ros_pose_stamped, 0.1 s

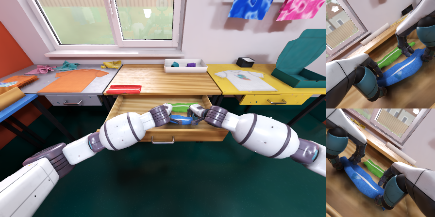R 769 -191 676, 24 4 -97, 96 16 24, 36, tips 22 29 154, 30 86 155, 6 85 155. L 774 -29 676, 24 -3 -97, -96 16 -25, 34, tips 22 -30 153, 30 -85 155, 6 -84 154. Base. Head 0 42. Camera 266 0 1221, 74 0 -67, 0 -100 0
right_pose: {position: {x: 0.7691, y: -0.1911, z: 0.6756}, orientation: {x: 0.641, y: 0.758, z: 0.095, w: 0.079}}
right_gripper: {position: 0.0357}
right_thumb: {thumb_x: 0.0216, thumb_y: 0.0291, thumb_z: 0.1536}
right_index: {index_x: 0.0296, index_y: 0.0858, index_z: 0.1555}
right_middle: {middle_x: 0.0056, middle_y: 0.0845, middle_z: 0.1546}
left_pose: {position: {x: 0.7741, y: -0.0294, z: 0.6758}, orientation: {x: -0.640, y: 0.758, z: -0.092, w: 0.082}}
left_gripper: {position: 0.0338}
left_thumb: {thumb_x: 0.0216, thumb_y: -0.0301, thumb_z: 0.1530}
left_index: {index_x: 0.0299, index_y: -0.0849, index_z: 0.1549}
left_middle: {middle_x: 0.0056, middle_y: -0.0837, middle_z: 0.1537}
base: {forward: 0.0000, left: 0.0000, turn_left: 0.000}
head: {pan: 0.001, tilt: 0.732}

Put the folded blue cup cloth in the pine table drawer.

right_pose: {position: {x: 0.7614, y: -0.1897, z: 0.6760}, orientation: {x: 0.643, y: 0.759, z: 0.082, w: 0.064}}
right_gripper: {position: 0.0463}
right_thumb: {thumb_x: 0.0215, thumb_y: 0.0243, thumb_z: 0.1533}
right_index: {index_x: 0.0297, index_y: 0.0911, index_z: 0.1549}
right_middle: {middle_x: 0.0055, middle_y: 0.0909, middle_z: 0.1539}
left_pose: {position: {x: 0.7668, y: -0.0313, z: 0.6763}, orientation: {x: -0.641, y: 0.761, z: -0.074, w: 0.069}}
left_gripper: {position: 0.0459}
left_thumb: {thumb_x: 0.0215, thumb_y: -0.0246, thumb_z: 0.1529}
left_index: {index_x: 0.0300, index_y: -0.0914, index_z: 0.1549}
left_middle: {middle_x: 0.0055, middle_y: -0.0912, middle_z: 0.1542}
base: {forward: -0.0002, left: 0.0001, turn_left: 0.000}
